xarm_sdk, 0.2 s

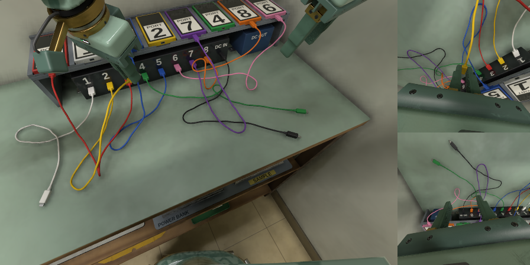R 503 -200 1032, 22 15 -96, -56 83 0, 55. L 503 119 972, 21 -15 -97, 56 83 0, 11. Base. Head -3 57. Camera 198 -4 1222, 54 -3 -84, -5 -100 0
right.set_servo_cartesian([502.5, -200.4, 1031.9, -179.9, 15.5, -145.6])
right.set_gripper_position(428)
left.set_servo_cartesian([503.2, 119.3, 971.7, -180.0, 15.0, 145.7])
left.set_gripper_position(87)
base.move(0.0, 0.0, 0.0)
head.move(-2.8, 57.3)

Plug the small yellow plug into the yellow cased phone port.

right.set_servo_cartesian([502.5, -200.2, 1032.0, -179.9, 15.5, -145.6])
left.set_servo_cartesian([508.8, 111.6, 971.6, -180.1, 15.1, 146.9])
left.set_gripper_position(2)
base.move(0.0, 0.1, 0.0)
head.move(-2.7, 57.2)
